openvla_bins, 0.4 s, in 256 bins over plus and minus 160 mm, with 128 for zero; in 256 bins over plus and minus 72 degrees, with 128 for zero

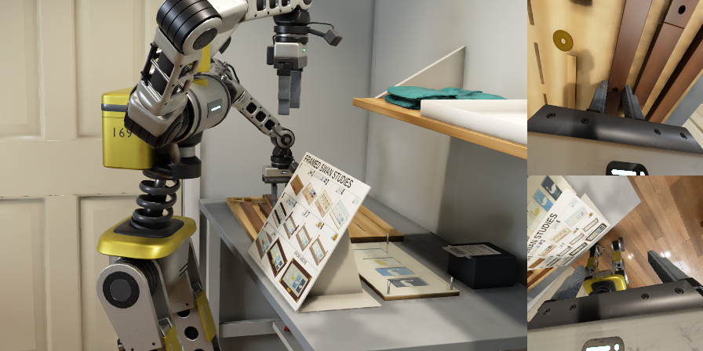R 50 -136 1497, -3 98 20, -20 19 -96, 110. L 52 91 2368, -2 98 20, -98 2 -21, 27. Base. Camera 600, 3 -98 -20

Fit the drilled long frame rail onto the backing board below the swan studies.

128 128 128 128 128 128 255 137 104 111 124 124 132 41 128 128 128
